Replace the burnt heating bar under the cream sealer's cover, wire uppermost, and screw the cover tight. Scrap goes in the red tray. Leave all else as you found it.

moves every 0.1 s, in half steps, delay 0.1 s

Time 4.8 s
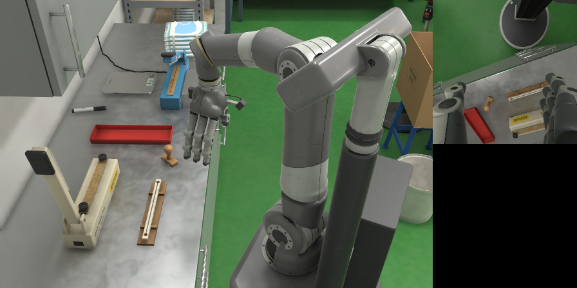C539 R493708514500600500454500411152t500408676i530590678m500590678r470590678e542607434

hold
B497500496
B491500486
B481500471
B472501458
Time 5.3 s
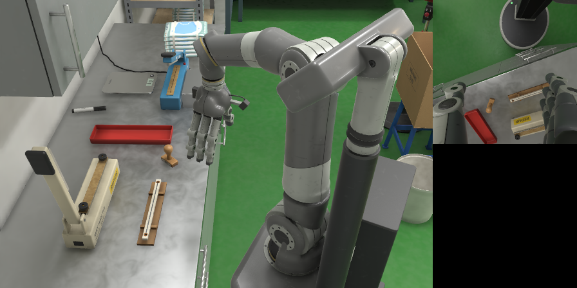C539 R498708514500600500452500412152t500408676i530590678m500590678r470590678e543607433

R506498499 B465502446
B459502438
R502500500 B455503432
B452503428
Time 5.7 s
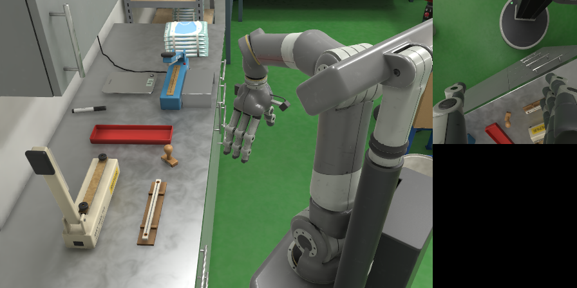C539 R529708514500600500438500422152t500408676i530590678m500590678r470590678e558607427

B452503428
B453503431
B457503435
B462502443
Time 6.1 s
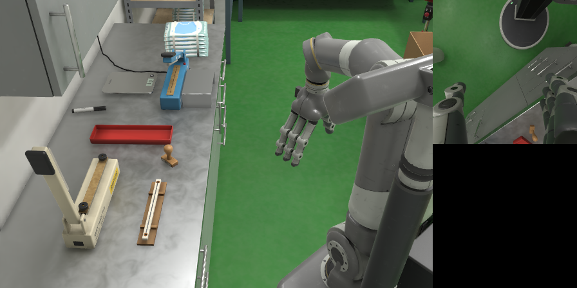C539 R563708508500600500424500435152t500408676i530590678m500590678r470590678e577607415

B469502454
B477501465
B486501479
R496500503 B495501492
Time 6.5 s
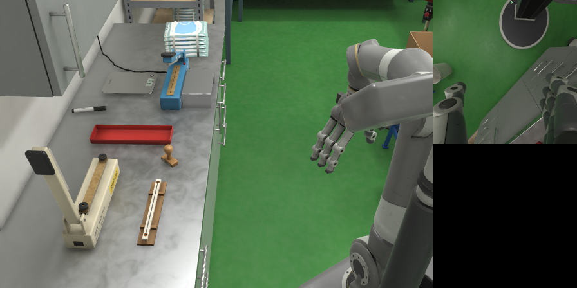C539 R588708498500600500415500448152t500408676i530590678m500590678r470590678e587607405

B505501495
B516500489
R498502502 B527500479
B537500471
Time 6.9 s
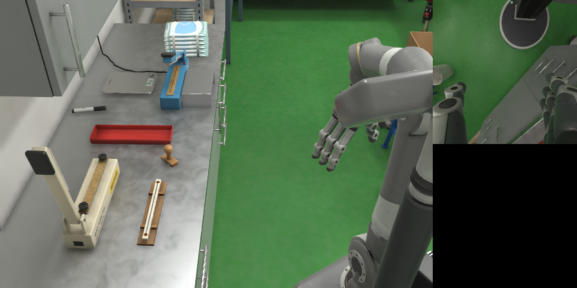C539 R590708501500600500413500450152t500408676i530590678m500590678r470590678e587607406

B545499464
R500500502 B552498458
B558498455
B563497453
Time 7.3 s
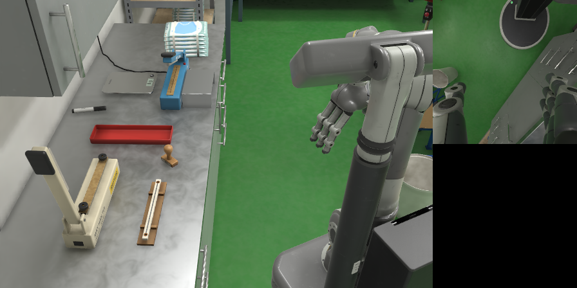C539 R592708516500600500409500458152t500408676i530590678m500590678r470590678e580607423

B566497451
B567497451
R502500500 B566497452
B563497453
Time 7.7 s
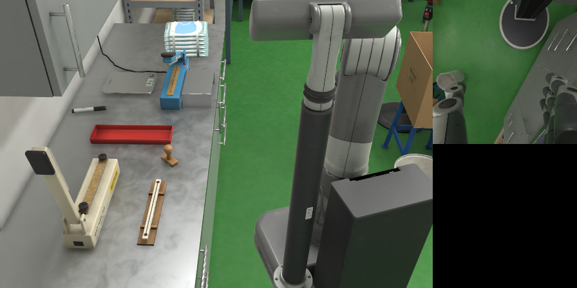C539 R599708544500600500403500474152t500408676i530590678m500590678r470590678e572607451

B559497457
B554498461
B546498468
B538498473
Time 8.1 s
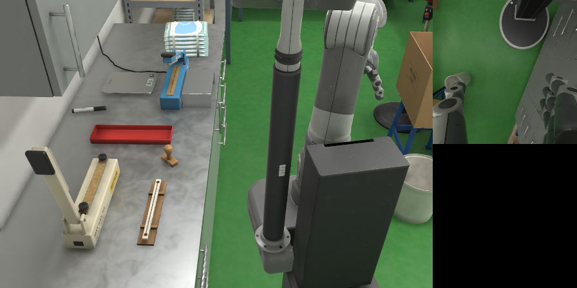C539 R606708562500600500401500485152t500408676i530590678m500590678r470590678e569607477

B528499480
R500498498 B518499489
R498498498 B508499495
hold
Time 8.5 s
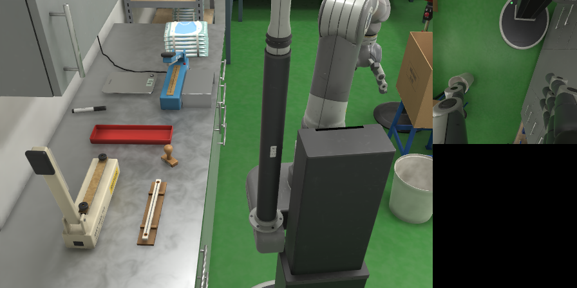C539 R612708573500600500400500492152t500408676i530590678m500590678r470590678e569607490

hold
hold
hold
hold
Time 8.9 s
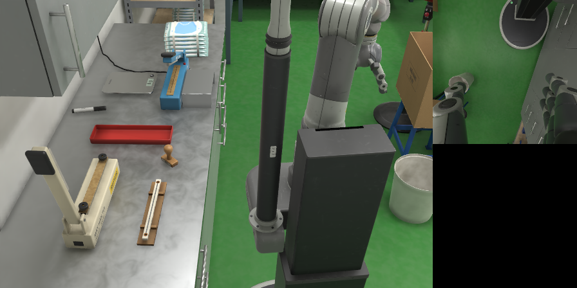C539 R612708573500600500400500492152t500408676i530590678m500590678r470590678e569607490

hold
Ri500502499r500502499 B500500500
Ri500510495r500510495
Ri500520490r500520490
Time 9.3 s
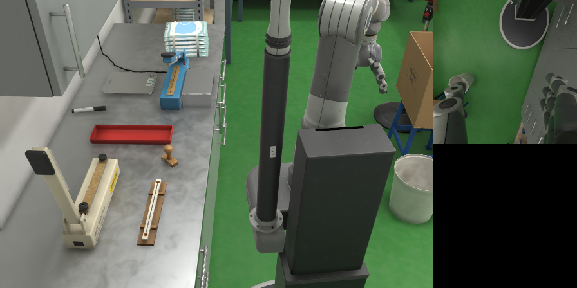C539 R612708573500600500400500492152t500408676i530591678m500590678r470591678e569607490

Ri500523487r500523487
Ri500525484r500525484
Ri500516489r500516489
Ri500511491r500511491
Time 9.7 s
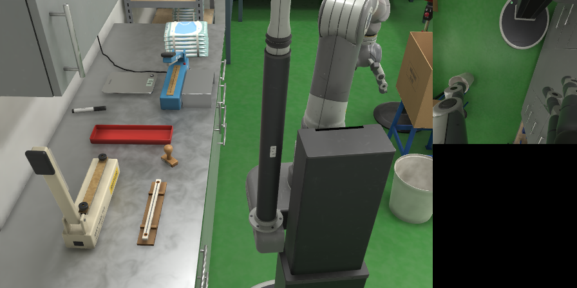C539 R612708573500600500400500492152t500407676i530618663m500590678r470618663e569607490

hold
hold
R477502495500510500500t500508500m500493500
R450506489502520500500t500512500m500488500
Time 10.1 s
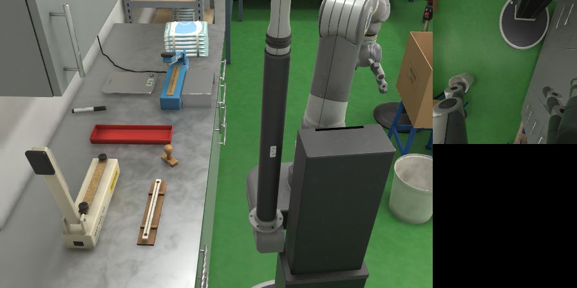C539 R611708573500600500400500493152t500407676i530624657m500590678r470624657e569607490

R423508482504532499500t500511500m500489500
R406510479504540499500t500510499m500490499
R398512478502544500500t500508499m500490499
R394512478502546502500t500507500m500489500
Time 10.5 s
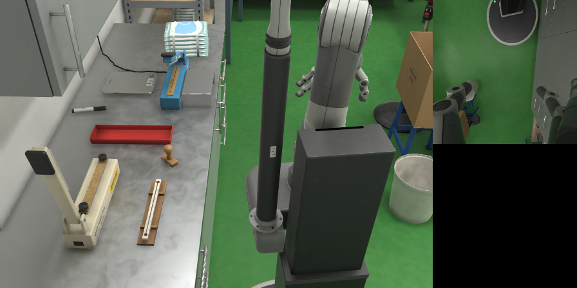C539 R594710569501600502402501519131t500421676i530625657m500576678r470625657e567607480

R392512479504546501500t500506500m500488500
R394512478504546499500t500507500m500488500
R394512478502546500500t500507500m500488500
R392514479502546500500t500508500m500488500
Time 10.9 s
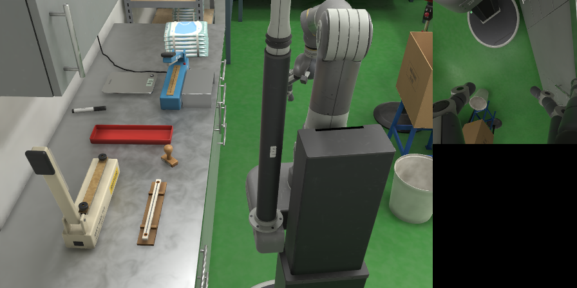C539 R573712565503600504413501549113t500427676i530625657m500563678r470625657e564608470

R392514480504546499500t500508499m500488500
R394514480504546499500t500509500m500488500
R392512480502548500500t500509500m500488500
R393514482502548500500t500510500m500488500
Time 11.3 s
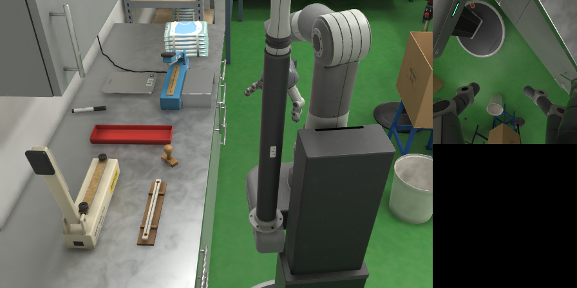C539 R549716561507600505435501576090t500436676i530625657m500549678r470625657e562609468

R393514482502548500500t500510500m500488500
R393514482502548500500t500510500m500488500
R393512482502548500500t500509500m500495500
R393514484500546500500t500511500m500495500
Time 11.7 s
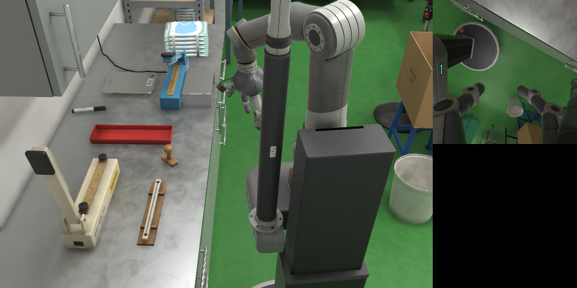C539 R523719556512599503472500596063t500447676i530625657m500534678r470625657e560607476

R393514484500548500500t500512500
R391514485500548498500t500512500
R393514484500548498500t500512500
R393514484500548498500t500505499i500499501m500492498r500499501
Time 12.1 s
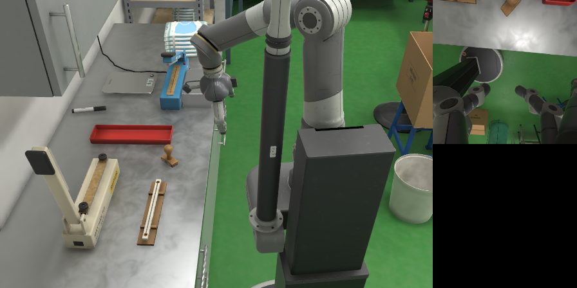C539 R499722552515599499508500600048t500460676i530625657m500531678r470625657e558607496

R393514482500548498500t500517495i500494505m500472490r500494505
R393516482500550498500t500504499i500500501m500496499r500500501e453536595
R393516484500550498500i500501499m500508502r500501499
R395514486498550498500t500497502
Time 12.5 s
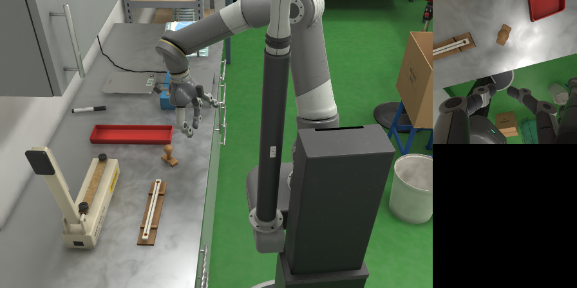C539 R475725549516598493544500590023t500470674i530622659m500516674r470622659e549614519

R395514486498550500500
R395514486498548500500
R395514486498548498500
R393514486498550498500
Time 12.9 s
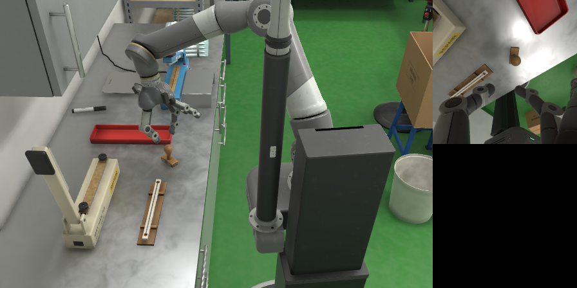C539 R451728545514598485574500567040t500468676i530624657m500530678r470624657e533624531

R393514486498550500500
R395512486498550502500e435550515
R395512488496550503500
R396510490496550503500
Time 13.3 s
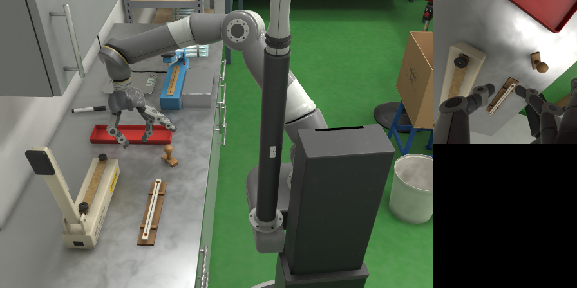C539 R428731542509597479594499534040t500467676i530624657m500531678r470624657e516636535

R398508490496550501500
R406506489498546502500
R430500493499534504500
R455494498499522504500
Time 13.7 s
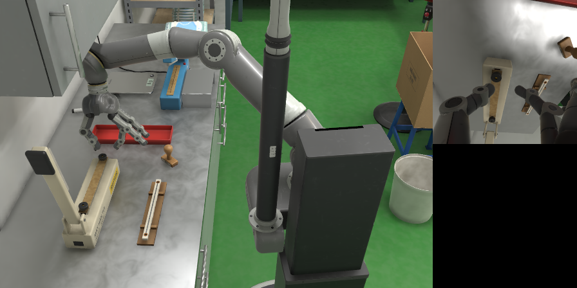C539 R408733540502597475600498502040t500467676i530624657m500531678r470624657e501648534

R478492501498512502500
R494496501500504502500
hold
hold
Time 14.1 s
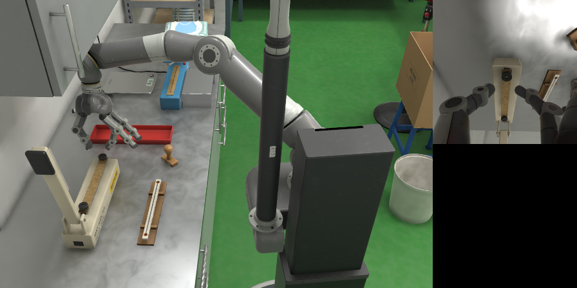C539 R402733539498597474600499492040t500467676i530624657m500531678r470624657e497652533

hold
hold
R502508502500514500500t500502500m500497500
R506518501500528500500t500509498i500496504m500486497r500496504
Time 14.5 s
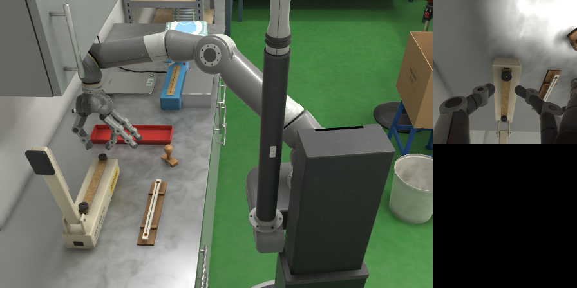C539 R402733539498597474600500490040t500468676i530624657m500531678r470624657e498651533

R510532501500536500500t500503499i500500501m500495499r500500501e524482511
R508542499500536500500t500510497i500494505m500486496r500494505
R504542499500524500500t500503501i500502498m500499502r500502498
R502534500500510500500t500502501
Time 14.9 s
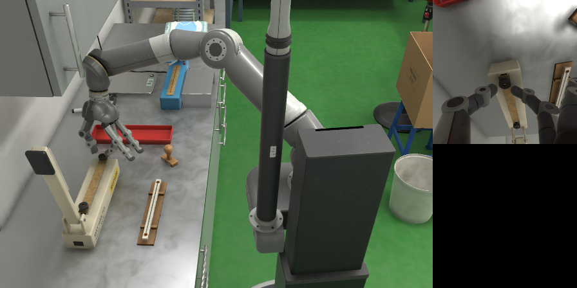C539 R403740540491597476594500466022t500474674i530620661m500520676r470620661e502648534

R502520500500504500500t500501502m500501503
Rt500501500i500504496m500496499r500504496
Rt500510497i500499500m500484494r500499500
R500498500500494502500t500511496i500495504m500482492r500495504
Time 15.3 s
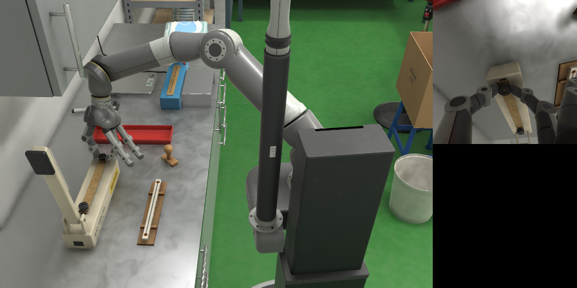C539 R403744540491597476593499463022t500475676i530621660m500521678r470621660e502648535

R498498500500470502500t500508497i500493506m500487495r500493506
R498498500500446500500t500510497i500494505m500485495r500494505
R496498501500436500500t500511496i500495503m500484494r500495503
R496498501500434500500t500513495i500496503m500480492r500496503
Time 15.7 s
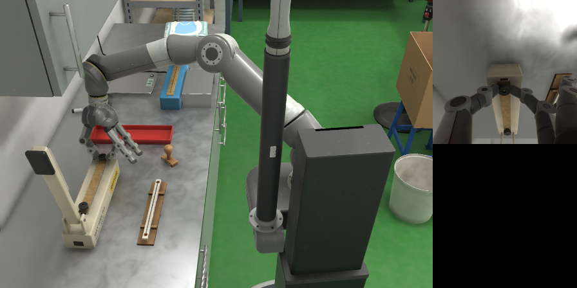C539 R403744540496597474599500483020t500476675i530613667m500519677r470613667e499652536

R498498500500434500500t500515495i500498501m500477490r500498501
R498498498500438500500t500512496i500501499m500481493r500501499
R500498498500458500500t500504499m500494498
R500498500500480500500t500499500m500501500
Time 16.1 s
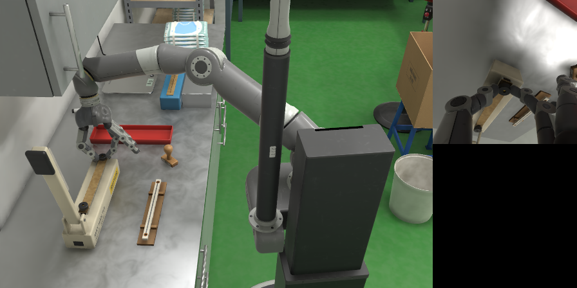C539 R403744540509597476593500536019t500477675i530608670m500519678r470608670e492661533

R502498500500492500500t500497500m500502500
R502500500500500500500t500497500m500503500
R502498500500508500500t500496500m500504500
R502496502500518500500t500492500i500507495m500509500r500507495
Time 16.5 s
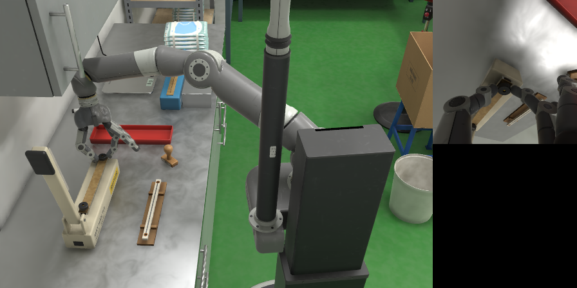C539 R403744540511597476591500541024t500474676i530608670m500522678r470608670e490663533

R502494502500538500500t500494500i500512491r500512491e522478515
R504492499500554500500t500496500i500513490r500513490
R514494500500554500500i500510492r500510492
R520494499500546500500i500506495r500506495
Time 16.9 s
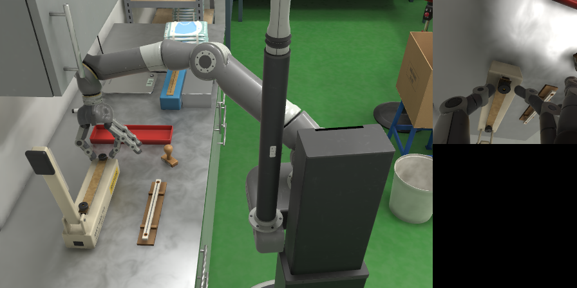C539 R403743540503597474599500510039t500468676i530619662m500530678r470619662e494658535

R514496500500526500500i500504497r500504497
R506498499500508500500
hold
Rt500502500
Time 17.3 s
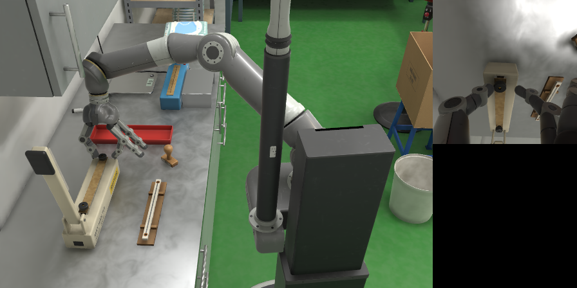C539 R405742539498597474600500493041t500466676i530624658m500530678r470624658e500651536

R504500497i500502498r500502498
R509500481t500503500i500502498
R521500463
R543502460e534462499
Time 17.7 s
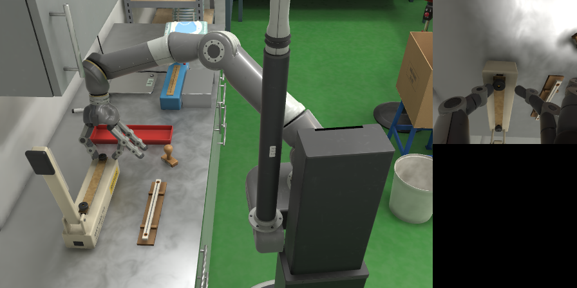C539 R406742537498596474600500493043t500465676i530623659m500530678r470623659e501650535

R558502478t500505499i500503497
R555500517t500505499
R539498545500500500500t500501499
R508500557t500499500
